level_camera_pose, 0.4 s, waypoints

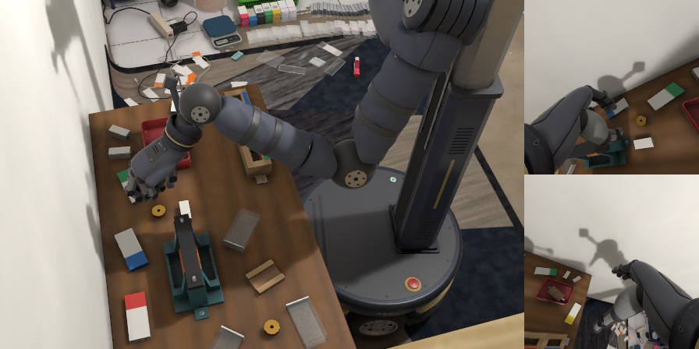R -193 626 985, 0 100 0, -100 0 -1, 96, tips 15 -12 123, 21 106 124, 4 106 125, -13 107 122, -28 104 102. L -210 901 679, 0 100 1, 90 0 44, 37, tips 15 -21 124, 24 -73 125, 6 -73 125, -10 -40 66, -22 -40 59. Camera 1029, 0 79 62, 100 1 0
R452656496500600500400500499096t500500500i500500500m500500500r500500500l500500500 L447725420500600501590500544037t500500500i500500500m500500500r500500500l500500500

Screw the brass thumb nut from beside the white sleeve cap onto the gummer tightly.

L444744426500600501588500547037l501501501
